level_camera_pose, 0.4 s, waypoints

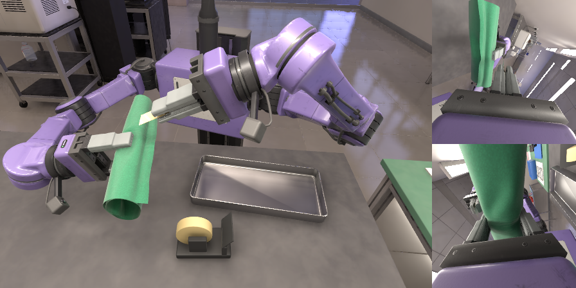R -151 311 339, 98 -17 1, 17 97 18, 61. L -81 209 326, -91 42 3, -42 -89 -17, 5. Base. Camera 566, 1 65 76, 100 -1 0
R462578335598483501517597518061 L480552331409542503458411483005 B500500500

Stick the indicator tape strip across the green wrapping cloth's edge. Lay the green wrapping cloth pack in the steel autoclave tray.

R462578335598482501517597518052 L471558332410543503457411483000 B501500500
